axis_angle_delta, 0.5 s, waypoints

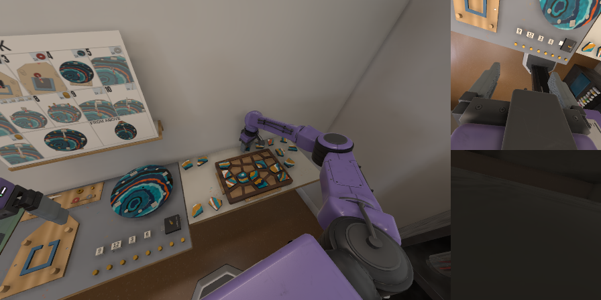R 615 -398 19, 12 4 -99, 29 -96 0, 38. L 373 276 312, 0 0 -100, 0 -100 0, 94. Base. Camera 122 -34 632, 62 -30 -72, -43 -90 0

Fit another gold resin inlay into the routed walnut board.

right position: -1.7 0.1 4.2; rotation: 0.04 0.08 1.00 4.2; gripper: 2.9
base: 0.0 0.0 0.0
